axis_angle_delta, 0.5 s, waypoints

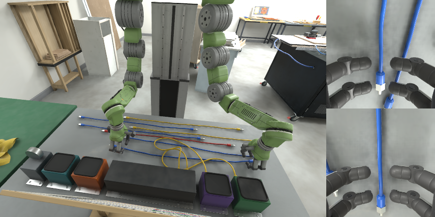R 424 -199 13, 0 0 -100, 99 -11 0, 22, tips 18 -19 131, 18 19 130, -18 19 130, -18 -19 130. L 416 441 17, -16 -3 -99, -97 -16 16, 22, tips 19 19 131, 18 -19 130, -18 -19 130, -18 19 131. Base. Camera 899 58 662, -79 -8 -61, -12 99 3

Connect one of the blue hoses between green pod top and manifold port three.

right position: 0.0 -0.6 -1.4; rotation: -0.34 -0.32 0.89 0.3; gripper: 0.8; thumb: 0.0 0.6 0.0; index: 0.0 -0.9 0.0; middle: 0.0 -0.9 0.0; ring: 0.0 0.9 0.0
left position: -0.2 -0.1 -1.8; rotation: 0.60 -0.79 0.08 0.5; gripper: 0.7; thumb: 0.0 -0.7 0.0; index: 0.0 0.9 0.0; middle: 0.0 0.9 0.0; ring: 0.0 -0.6 0.0
base: 0.0 0.0 0.0
